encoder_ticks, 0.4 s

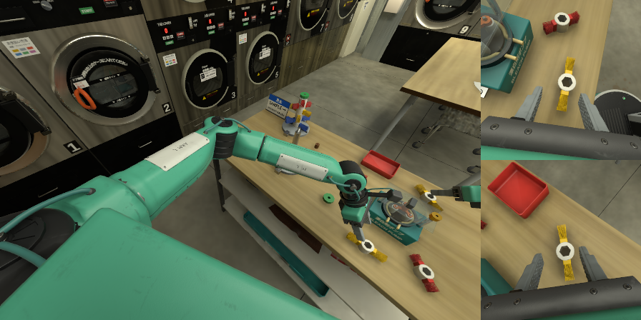R joints 41 52 -31 71 -109 64 -24, 728 -510 84, 49 23 -84, 42 -91 -1, 57. L joints 74 1 -97 83 -88 49 -30, 479 -244 77, -17 -55 -81, -96 29 1, 58. Torso joints 662. Base. Camera 128 28 651, 61 26 -75, 39 -92 0
2514,2634,1695,2854,812,2781,1771,57,2895,2055,942,2990,1052,2605,1706,58,662,0,0,2048

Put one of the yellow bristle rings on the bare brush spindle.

2514,2634,1695,2853,812,2781,1770,57,2869,2023,930,2959,1047,2597,1678,58,662,0,0,2048
